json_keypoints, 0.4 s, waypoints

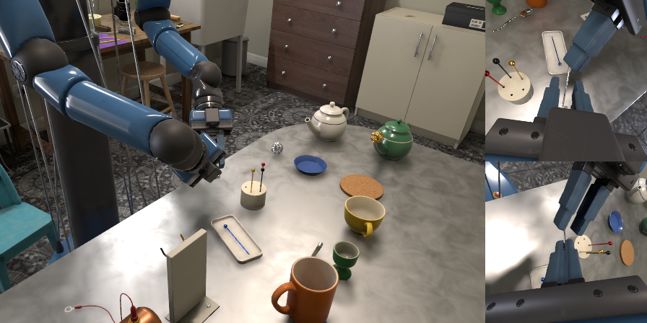R 453 69 121, -32 65 -68, 16 75 64, 1. L 417 101 112, 68 -40 -62, -51 -86 0, 22. Camera 1032 -400 614, -61 59 -53, 66 75 6
{"right": {"points": [491.9, -9.3, 203.4, 451.4, 61.2, 114.5, 454.7, 76.9, 128.0]}, "left": {"points": [335.4, 149.5, 186.3, 405.7, 83.0, 112.2, 427.3, 119.0, 112.3]}}

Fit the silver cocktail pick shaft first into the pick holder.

{"right": {"points": [481.2, 15.1, 210.3, 455.8, 87.0, 117.1, 453.2, 101.2, 130.9]}, "left": {"points": [317.9, 170.1, 208.4, 387.4, 108.9, 129.2, 405.4, 146.7, 127.0]}}
